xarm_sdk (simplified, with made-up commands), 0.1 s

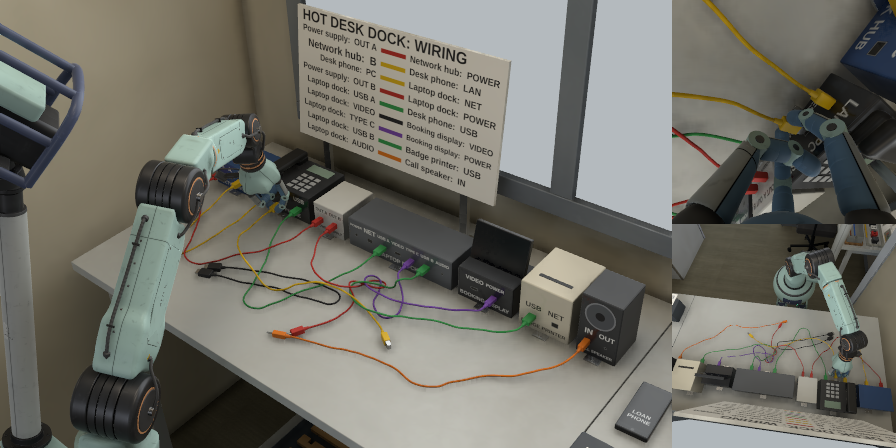R 620 254 45, 28 4 -96, 96 2 28, 21, tips 0 29 102, 13 5 147, -12 4 147. Base. Camera -506 -1006 1179, 59 56 -58, 65 -76 -7
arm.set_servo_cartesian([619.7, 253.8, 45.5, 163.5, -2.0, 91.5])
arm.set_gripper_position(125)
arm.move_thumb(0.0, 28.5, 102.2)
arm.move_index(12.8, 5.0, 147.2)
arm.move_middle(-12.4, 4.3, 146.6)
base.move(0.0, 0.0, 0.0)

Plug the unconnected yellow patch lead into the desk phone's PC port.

arm.set_servo_cartesian([621.6, 254.2, 45.5, 163.5, -2.0, 91.5])
arm.set_gripper_position(36)
arm.move_thumb(0.0, 28.8, 102.7)
arm.move_index(-5.8, 2.6, 138.0)
arm.move_middle(6.3, 1.7, 137.1)
base.move(0.0, -0.1, 0.0)
